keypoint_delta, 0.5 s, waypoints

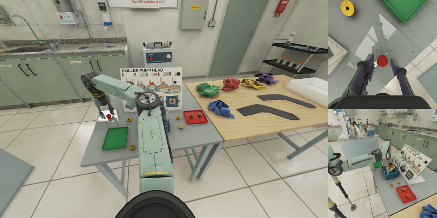R -369 490 527, 0 100 0, -67 0 -75, 43. Base. Camera 1312, 0 65 76, 100 0 0

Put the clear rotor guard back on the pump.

R500507500485501484515500518 B500500500
